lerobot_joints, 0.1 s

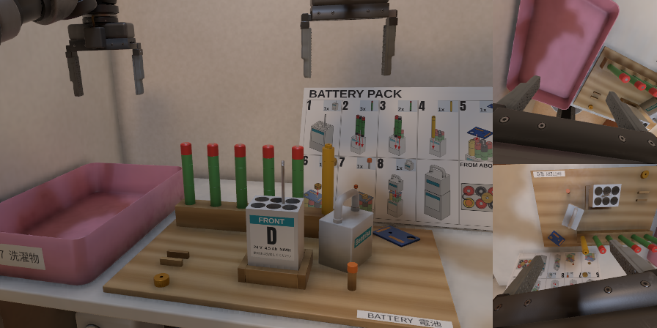R joints 105 47 -119 101 -70 7 143, 514 -369 1130, 0 0 -100, 0 100 0, 110. L joints 47 -15 -11 65 -3 -114 22, 639 65 1096, 0 0 -100, 0 -100 0, 110. Torso joints 945. Camera -197 -267 1178, 96 8 -27, 7 -100 -4
{"right_j1.pos": 105.1, "right_j2.pos": 46.7, "right_j3.pos": -119.1, "right_j4.pos": 101.5, "right_j5.pos": -70.4, "right_j6.pos": 6.6, "right_j7.pos": 143.3, "right_grip.pos": 100, "left_j1.pos": 47.4, "left_j2.pos": -14.7, "left_j3.pos": -11.2, "left_j4.pos": 65.2, "left_j5.pos": -3.5, "left_j6.pos": -114.3, "left_j7.pos": 21.5, "left_grip.pos": 100, "t1.pos": 945.0}

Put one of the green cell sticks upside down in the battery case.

{"right_j1.pos": 105.1, "right_j2.pos": 46.6, "right_j3.pos": -119.1, "right_j4.pos": 101.4, "right_j5.pos": -70.4, "right_j6.pos": 6.6, "right_j7.pos": 143.3, "right_grip.pos": 100, "left_j1.pos": 47.4, "left_j2.pos": -14.7, "left_j3.pos": -11.2, "left_j4.pos": 65.1, "left_j5.pos": -3.5, "left_j6.pos": -114.2, "left_j7.pos": 21.5, "left_grip.pos": 100, "t1.pos": 945.0}
